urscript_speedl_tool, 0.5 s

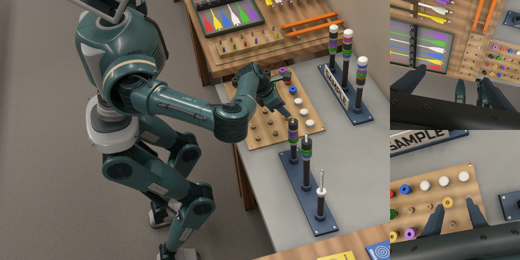R 107 1184 1189, 47 88 11, 21 1 -98, 44. L 27 872 1670, 0 100 0, 21 0 -98, 110. Base. Camera 2049, -11 72 69, 99 16 0

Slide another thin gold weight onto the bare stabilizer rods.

speedl(in_tool([0.010, -0.041, 0.031, 0.00, 0.00, 0.00]), a=5) # right
rq_move(153) # right
speedl(in_tool([0.000, 0.000, 0.000, 0.00, 0.00, 0.00]), a=5) # left
rq_move(0) # left
set_base([0.000, 0.000, 0.000])
